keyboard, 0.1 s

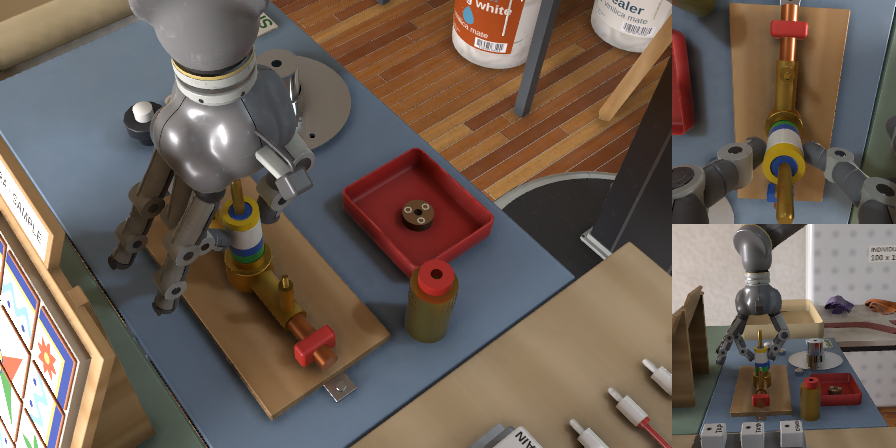R -88 572 427, 0 100 0, -80 0 -60, 30, tips 0 -27 175, 30 99 175, 0 26 178, -30 108 170. Camera 1515, 0 80 59, 100 0 0

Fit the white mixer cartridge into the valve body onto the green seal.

> r3 thumb 0 -1 0 middle 0 1 0
